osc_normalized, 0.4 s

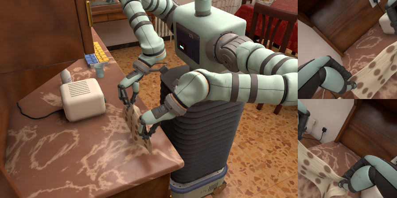R 453 206 113, 13 25 -96, 99 3 14, 0, tips 13 30 105, 15 42 105, 3 38 105. L 453 361 114, 16 -12 -98, -99 0 -16, 0, tips 13 -30 105, 18 -42 105, 4 -42 105. Camera 627 779 584, -32 -73 -60, -92 40 0

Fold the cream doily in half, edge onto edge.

[0.006, -0.006, 0.002, 0.000, 0.000, 0.000, 0.99, 0.000, 0.000, 0.000, 0.000, 0.000, 0.000, 0.000, 0.000, 0.000, 0.002, -0.003, -0.005, 0.000, 0.000, 0.000, 1.00, 0.000, 0.000, 0.000, 0.000, 0.000, 0.000, 0.000, 0.000, 0.000]
